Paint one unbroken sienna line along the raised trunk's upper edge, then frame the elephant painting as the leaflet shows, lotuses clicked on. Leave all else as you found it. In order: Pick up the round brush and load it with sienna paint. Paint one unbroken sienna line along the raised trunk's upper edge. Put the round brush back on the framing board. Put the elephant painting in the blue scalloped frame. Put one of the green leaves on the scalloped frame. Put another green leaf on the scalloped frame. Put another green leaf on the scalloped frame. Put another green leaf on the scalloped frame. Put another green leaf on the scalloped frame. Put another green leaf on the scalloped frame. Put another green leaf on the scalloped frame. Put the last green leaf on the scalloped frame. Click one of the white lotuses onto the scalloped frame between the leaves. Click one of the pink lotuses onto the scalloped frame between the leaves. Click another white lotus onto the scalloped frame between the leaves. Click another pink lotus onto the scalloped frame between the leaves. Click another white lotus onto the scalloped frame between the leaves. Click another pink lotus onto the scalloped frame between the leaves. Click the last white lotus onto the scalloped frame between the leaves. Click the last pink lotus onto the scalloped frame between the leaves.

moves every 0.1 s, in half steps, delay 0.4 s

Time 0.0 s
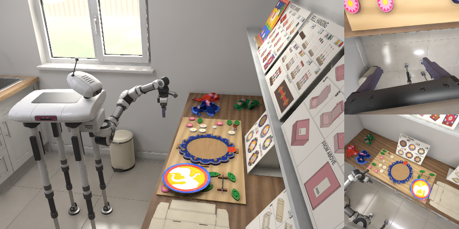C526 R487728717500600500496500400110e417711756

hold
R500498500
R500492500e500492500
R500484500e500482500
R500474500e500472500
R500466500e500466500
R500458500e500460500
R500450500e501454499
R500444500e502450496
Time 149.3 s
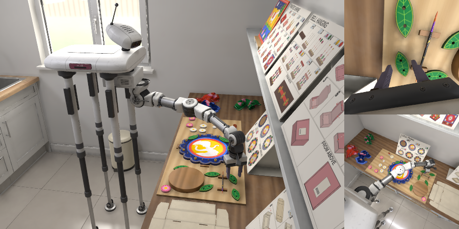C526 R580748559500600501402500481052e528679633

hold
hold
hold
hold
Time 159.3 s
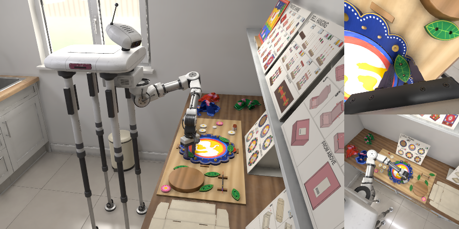C526 R526751617500600500417500444039e536661701

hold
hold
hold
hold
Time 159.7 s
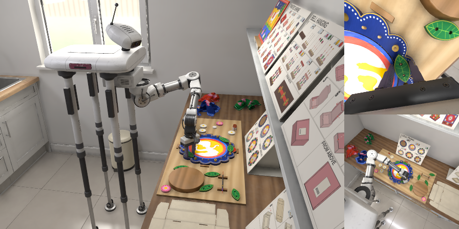C526 R526751617500600500417500444039e536661701

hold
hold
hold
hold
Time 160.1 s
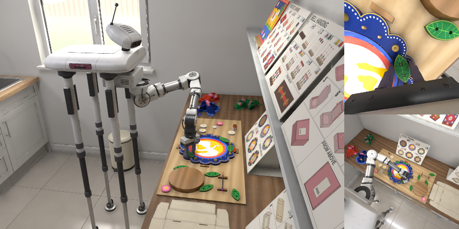C526 R526751617500600500417500444039e536661701

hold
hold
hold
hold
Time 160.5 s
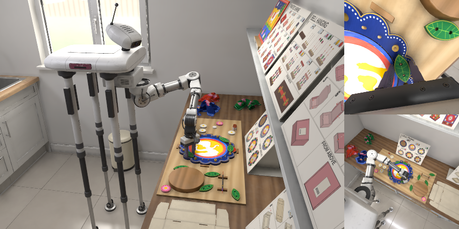C526 R526751617500600500417500444039e536661701

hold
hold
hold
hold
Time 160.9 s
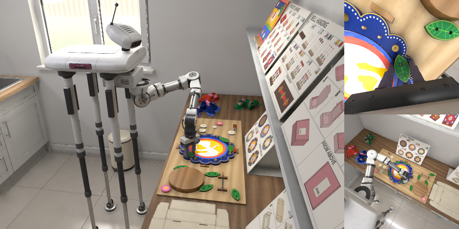C526 R526751617500600500417500444039e536661701

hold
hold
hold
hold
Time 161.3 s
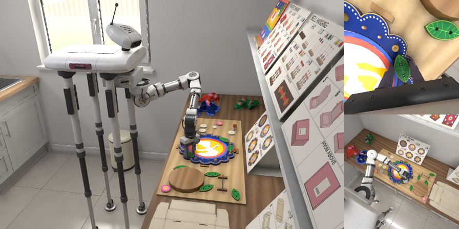C526 R526751617500600500417500444039e536661701

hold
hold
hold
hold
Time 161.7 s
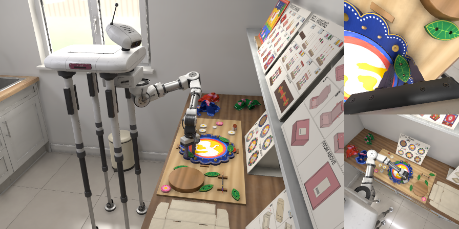C526 R526751617500600500417500444039e536661701

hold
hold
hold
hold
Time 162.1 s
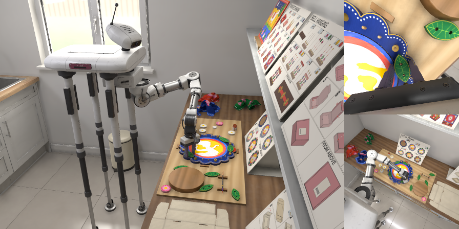C526 R526751617500600500417500444039e536661701

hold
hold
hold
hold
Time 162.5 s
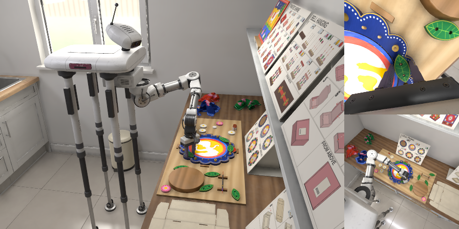C526 R526751617500600500417500444039e536661701

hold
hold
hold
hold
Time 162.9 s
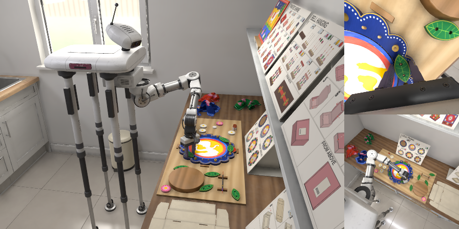C526 R526751617500600500417500444039e536661701

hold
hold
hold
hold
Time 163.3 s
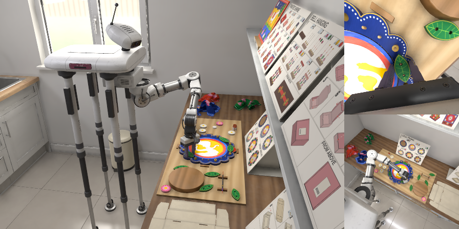C526 R526751617500600500417500444039e536661701

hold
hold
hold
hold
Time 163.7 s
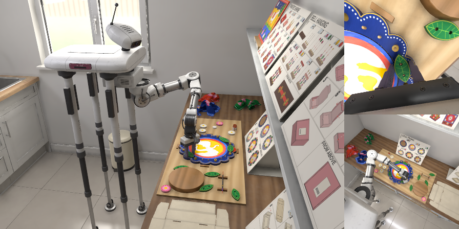C526 R526751617500600500417500444039e536661701

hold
R500502500500500500510
hold
hold
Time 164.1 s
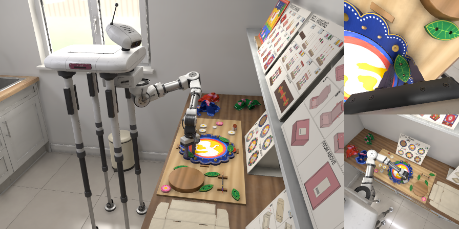C526 R526751617500600500417500444039e536661701

hold
hold
R499490499
R499474496500498500500
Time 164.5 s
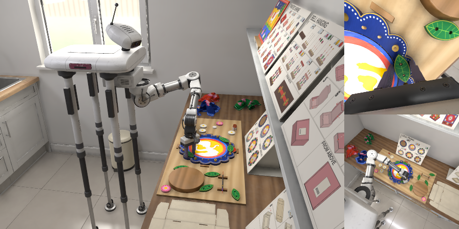C526 R526751617500600500417500444049e536661701

R490462487501490499500
R481460474500480500500e498470472
R468472461500470500500e504476458
R464486454500464500500
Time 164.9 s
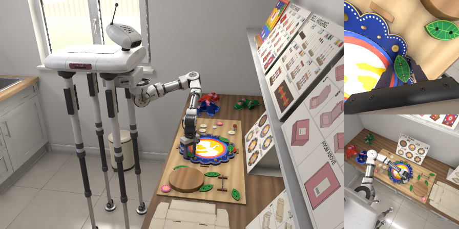C526 R526750616500600500417500444049e536660701

R462498451500462500500
R462502451500462500500
R462502451500464500500
R462500451500464500500e503496439
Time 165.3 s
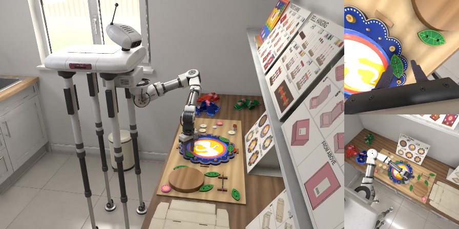C526 R523743612500600501425501434049e536656697

R463504452500466500500e500496439
R463510452500468500500e500500439
R466518458499476501500
R474524467
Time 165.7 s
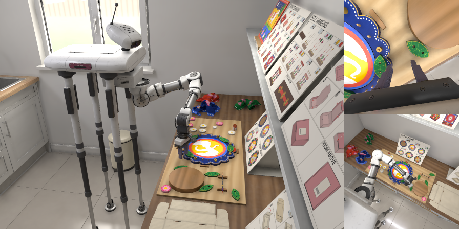C526 R514743601500600501447501415049e538656682

R483520480500496500500
R493510490
hold
hold
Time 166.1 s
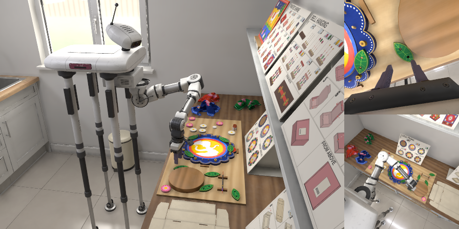C526 R506746592500600501465501406049e538657671

hold
hold
hold
hold
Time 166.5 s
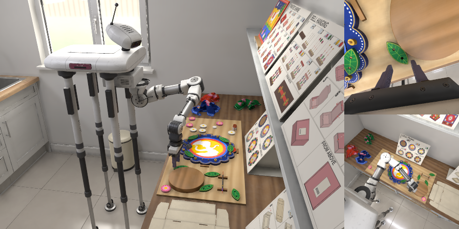C526 R505748590500600501466501406049e538658669

hold
hold
hold
hold
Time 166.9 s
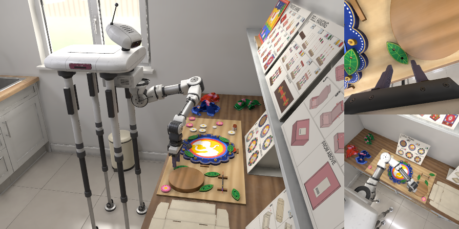C526 R505748590500600501466501406049e538658669

hold
hold
hold
hold
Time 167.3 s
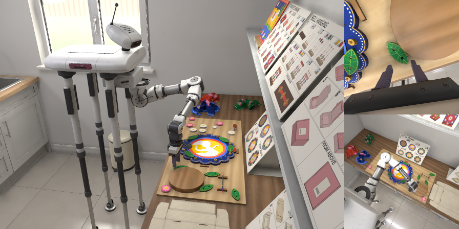C526 R505748590500600501466501406049e538658669

hold
hold
hold
R500514500
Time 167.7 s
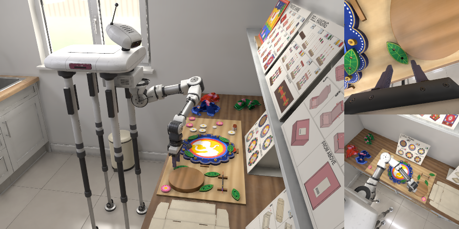C526 R505748590500600501466501406049e538658669

R500528503
R501534504
R503526506
R503516511e501502507
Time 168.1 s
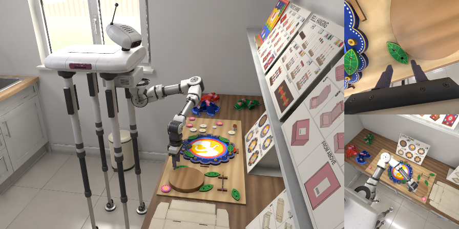C526 R505748590500600501466501406049e538659669

R504506516e501494516
R505500517e501494518
R507500519e502496523
R508500517e502496523
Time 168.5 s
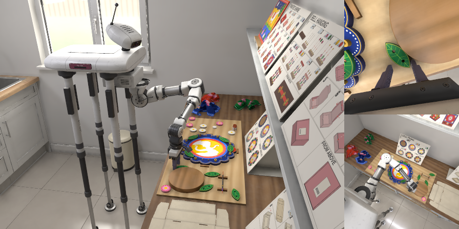C526 R505754591500600501466501406049e539662669

R508498517e501494521
R505492514e500492517
R503482511500500500500e498484518
R500472506
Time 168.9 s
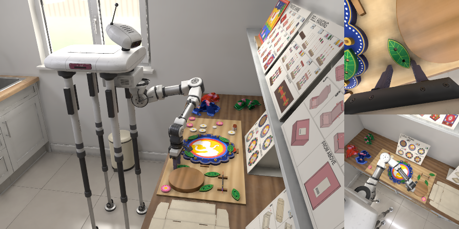C526 R507754595500600501466501406049e539661673

R501468501500500500503
R507478493500504500500
R514490486500506500500
R519498482500508500500
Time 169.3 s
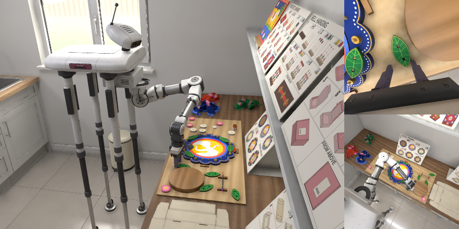C526 R507752597500600501466501406049e539659675

R517500483500508500500
R512502489
R504502496500502500500
hold
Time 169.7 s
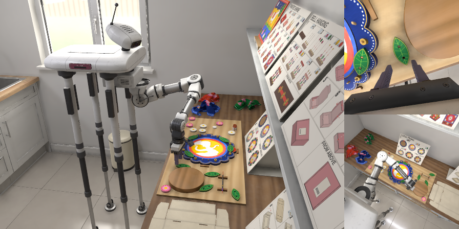C526 R509748596500600501464501407052e538657676

hold
hold
hold
hold
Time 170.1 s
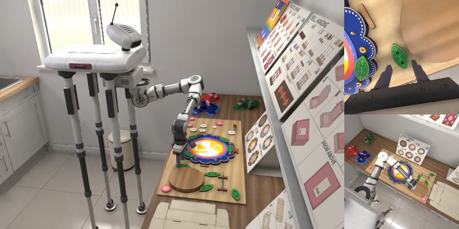C526 R511748594500600501460501408052e539658675

hold
hold
hold
hold
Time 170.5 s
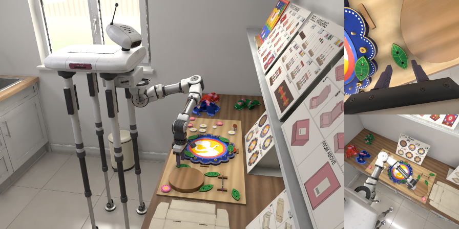C526 R511748594500600500460501408052e539658675

hold
hold
hold
hold
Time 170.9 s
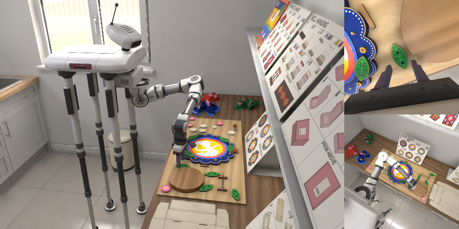C526 R511748594500600500460501408052e539658675

hold
hold
hold
R500488500
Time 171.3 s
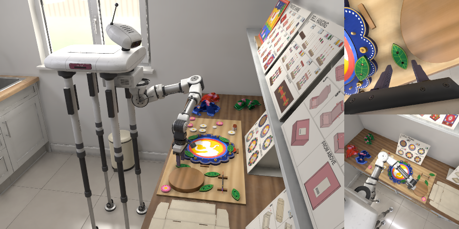C526 R511748594500600501460501408052e539658675

R501476499500496500496
R504476499500488500500e496482504
R504484499500480500500e496486501
R504496499500476500500e497492500
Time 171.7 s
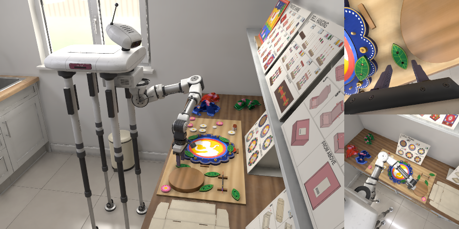C526 R511748594500600501460501408052e538658675

R506506497499478501500
R506518497499484501500
R504526499500492500500
R500518500
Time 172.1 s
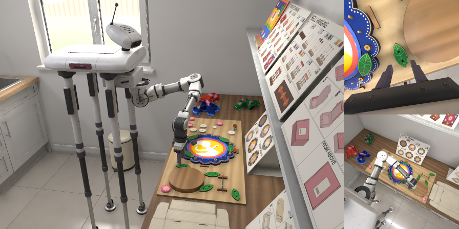C526 R512744594500600501467501406048e538656676

R499508501
hold
hold
hold
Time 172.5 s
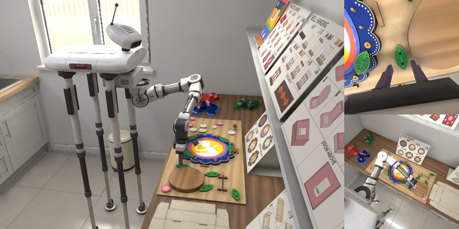C526 R513747593500600500478500402048e538657675

hold
hold
hold
hold
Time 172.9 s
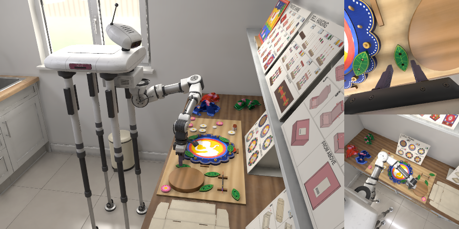C526 R513748594500600500478500402048e538658675

hold
hold
hold
hold
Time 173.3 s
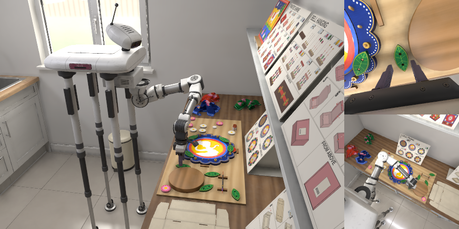C526 R513748594500600500478500402048e538658675

hold
hold
hold
hold
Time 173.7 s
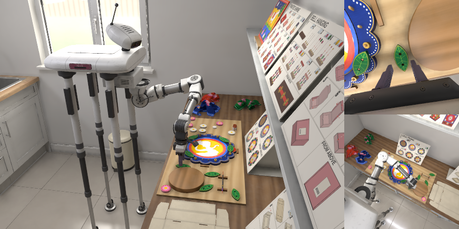C526 R513748594500600500478500402048e538658675

hold
R501512499
R501524499
R500532500501498501500e504514493
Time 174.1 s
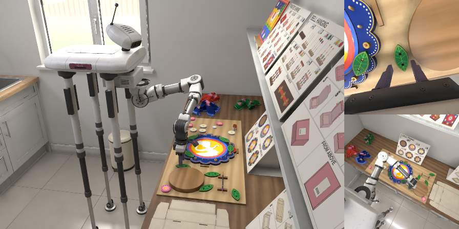C526 R513748594500600500478500402048e538658675

R500528500e503510492
R500518500500500500500
hold
hold
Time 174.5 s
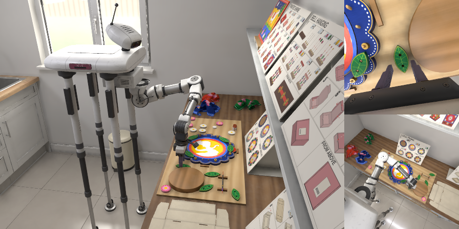C526 R513751593500600500478500402048e539660674

R500500500500500500486
hold
hold
hold
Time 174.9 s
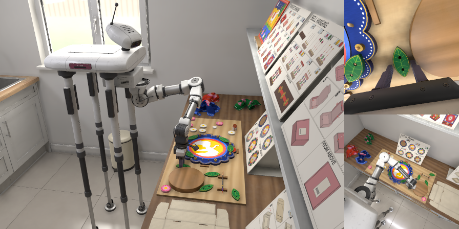C526 R513754593500600501479500402048e539661673

hold
hold
R500496500
R500482500500500500494
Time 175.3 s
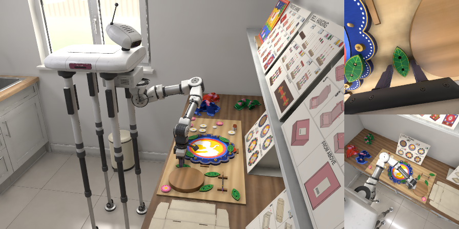C526 R513754593500600501479500402042e539661673

R506462503
R529448511
R556446518500498500500e493472545
R584464527e495484552
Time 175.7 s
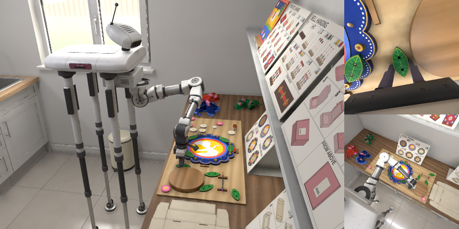C526 R513753593500600501479500402039e539660674

R601486533500498500500e496496551
R608500535501498499500e499508545
R601504533e499508537
R577512526500498497500
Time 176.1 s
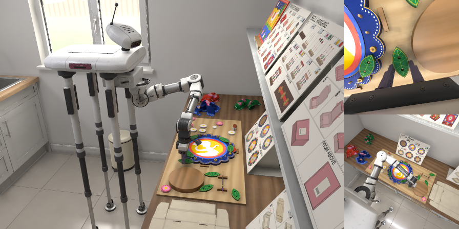C526 R518745595500600500479500402038e538657679

R551520518
R524516508
R508506503500500500500
hold
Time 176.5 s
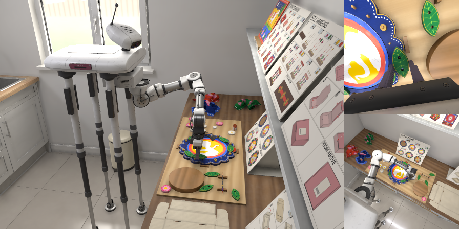C526 R539743602500600501480501402038e538657688

R500500500
hold
hold
hold
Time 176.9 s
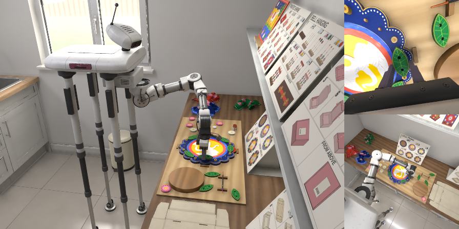C526 R546746604500600501481501402038e538659690

hold
hold
hold
hold
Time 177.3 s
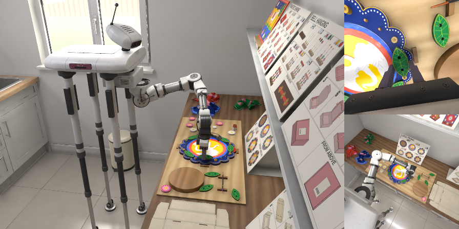C526 R546746604500600501481501402038e538659690

hold
hold
hold
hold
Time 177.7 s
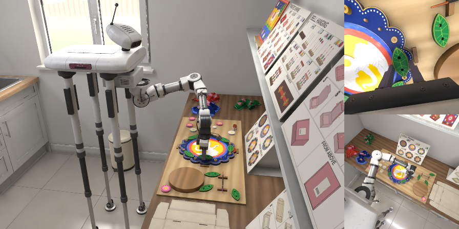C526 R546746604500600501481501402038e538659690

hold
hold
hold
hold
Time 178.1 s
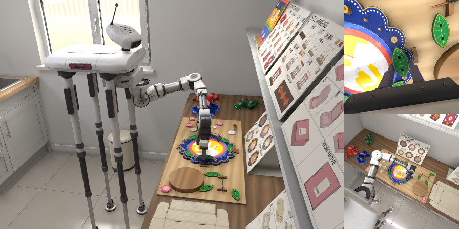C526 R546746604500600501481501402038e538659690

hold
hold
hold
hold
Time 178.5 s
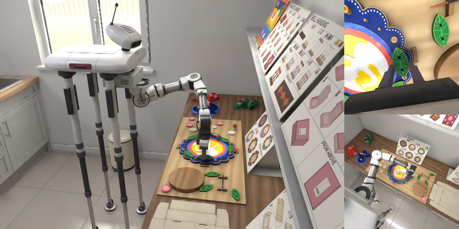C526 R546746604500600501481501402038e538659690

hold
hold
R500504500
R500508500
